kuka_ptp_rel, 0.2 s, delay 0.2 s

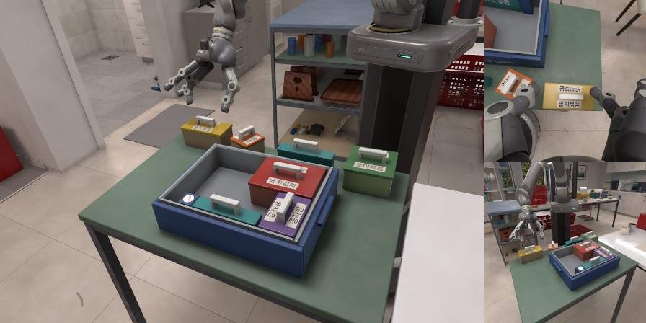R joints 16 34 -32 118 70 49 -53, 556 -295 898, 54 10 -83, 31 -95 9, 96, tips 0 -61 176, 30 125 157, 0 58 178, -30 119 162. Torso joints 740. Camera 1091 445 1287, -55 -62 -56, -71 70 -9

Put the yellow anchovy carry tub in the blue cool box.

PTP_REL {A1 0.81, A2 1.12, A3 0.44, A4 -0.41, A5 0.89, A6 0.22, A7 -1.29}
GRIP(96.3)
SET_ring({ring_x 0.0, ring_y 2.3, ring_z -2.4})
